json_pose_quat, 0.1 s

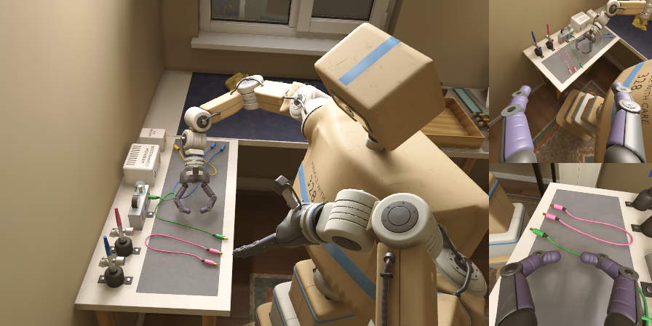R 345 -298 44, 12 79 -61, 99 -15 1, 28, tips 0 -22 130, 0 22 131. L 269 87 388, 24 -66 -71, -85 -50 18, 126, tips 0 75 146, 0 -74 147. Base. Camera 471 553 945, -24 -74 -63, -96 26 6
{"right": {"position": [0.345, -0.298, 0.044], "rotation": [0.287, -0.678, -0.587, -0.339], "gripper": 0.028, "thumb": [0.000, -0.022, 0.130], "index": [0.000, 0.022, 0.131]}, "left": {"position": [0.269, 0.087, 0.388], "rotation": [0.254, 0.820, -0.428, 0.282], "gripper": 0.126, "thumb": [0.000, 0.075, 0.146], "index": [0.000, -0.074, 0.147]}, "base": [0.000, 0.000, 0.000]}

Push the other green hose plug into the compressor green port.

{"right": {"position": [0.330, -0.280, 0.043], "rotation": [0.327, -0.593, -0.674, -0.295]}, "left": {"position": [0.268, 0.087, 0.388], "rotation": [0.255, 0.820, -0.428, 0.281]}}
